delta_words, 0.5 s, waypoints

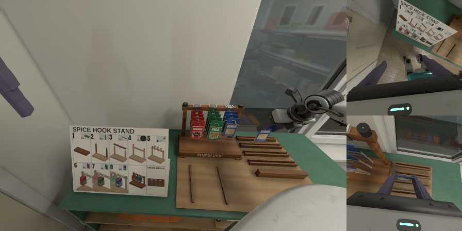R 459 409 452, 4 87 49, 100 -1 -5, 58. L -303 107 135, 0 100 0, 87 0 50, 128. Base. Head -30 36. Camera 1385, 0 59 81, 100 0 0

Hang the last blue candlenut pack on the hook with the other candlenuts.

R left 148 up 35 near 64 tipnear 1 tipleft 1 close 4 L right 0 tipaway 0 B500500500 E501500
